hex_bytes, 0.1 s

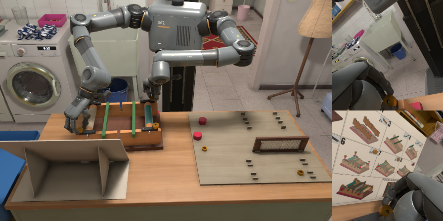R -343 712 830, -3 100 -3, -65 -4 -76, 21, tips 17 28 123, 25 64 124, 6 66 124, -13 40 63. L -53 711 1067, -3 100 4, 44 5 -90, 21, tips 18 -27 123, 25 -64 124, 6 -65 124, -13 -40 62. Base. Camera 839, 1 60 80, 100 -1 0

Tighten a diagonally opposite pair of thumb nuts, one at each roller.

8048078037FE7F694AEFC8008008008008008008008008008008007EE80180A80180981A9C4EF98017EC8018008008008008137FF8008007EC800800800
